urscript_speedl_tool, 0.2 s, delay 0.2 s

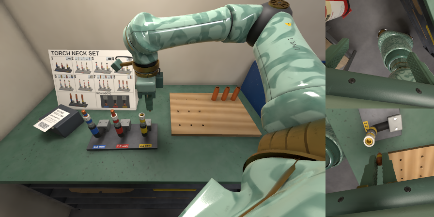R -44 301 330, 0 100 0, -2 0 100, 11. L -408 212 -47, 0 100 0, 77 0 64, 110. Base. Head -40 44. Camera 510, 0 69 72, 100 0 0

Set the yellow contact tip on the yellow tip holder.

speedl(in_tool([0.028, -0.016, 0.008, 0.04, 0.02, -0.01]), a=5) # right
rq_move(255) # right
speedl(in_tool([0.000, 0.000, 0.000, 0.00, 0.00, 0.00]), a=5) # left
rq_move(0) # left
set_base([0.000, 0.000, 0.00])
set_head([0.00, 0.00])
